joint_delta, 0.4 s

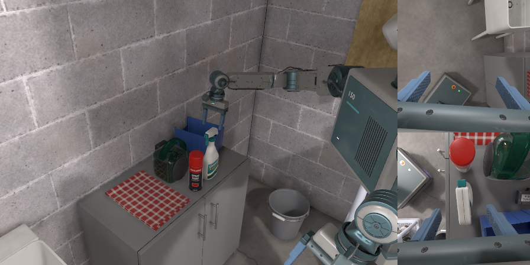R joints 1 67 102 -106 88 -40, 475 -541 296, 11 13 -98, 78 -63 0, 75. L joints 4 103 137 -90 69 84, 413 383 488, 31 -5 -95, 54 -81 22, 110. Torso joints 933. Camera 689 735 1074, -10 -84 -54, -99 10 3

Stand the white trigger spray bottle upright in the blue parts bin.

R496488493488498488497
